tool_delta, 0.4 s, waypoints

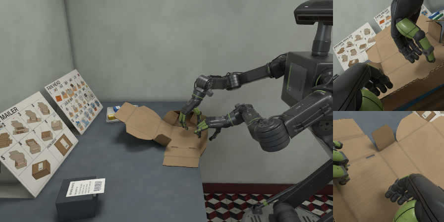R 122 546 1202, 18 98 -2, -95 17 -27, 50, tips 15 14 124, 21 79 125, 4 79 126, -13 80 122, -28 82 109. L 173 553 1098, -40 91 15, 91 41 -10, 43, tips 15 -17 124, 21 -75 125, 4 -75 125, -12 -75 122, -28 -106 101. Base. Camera 605, -1 36 93, 100 2 0

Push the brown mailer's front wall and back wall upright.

R500500500500500500499t500500500i500501500m500500500r500500500l500500500 L500500500500500500493t500501500i500508500m500508500r500508500l500501500 B500500500
